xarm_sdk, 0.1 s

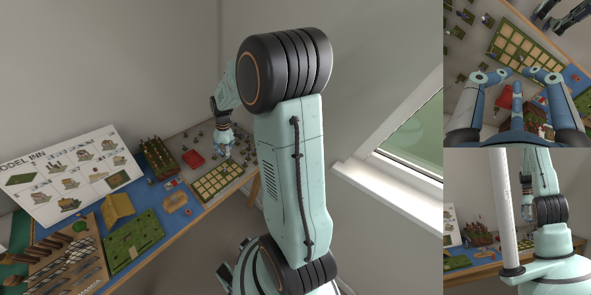R 386 -170 165, -10 -1 -99, -6 100 0, 20, tips 0 -18 146, 16 9 147, -15 9 147. Base. Head -41 46. Camera 34 157 698, 53 -46 -72, -65 -76 0
arm.set_servo_cartesian([385.7, -169.6, 164.9, -180.0, -6.0, -176.5])
arm.set_gripper_position(120)
arm.move_thumb(0.0, -18.1, 146.2)
arm.move_index(15.6, 9.2, 146.5)
arm.move_middle(-15.3, 9.1, 146.6)
base.move(0.0, 0.0, 0.0)
head.move(-40.8, 45.9)

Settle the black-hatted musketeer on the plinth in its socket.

arm.set_servo_cartesian([391.0, -180.6, 164.9, -179.8, -4.9, -195.0])
arm.move_thumb(0.0, -18.4, 146.2)
arm.move_index(15.8, 9.2, 146.6)
arm.move_middle(-15.9, 9.5, 146.3)
base.move(-0.2, 0.1, 0.0)
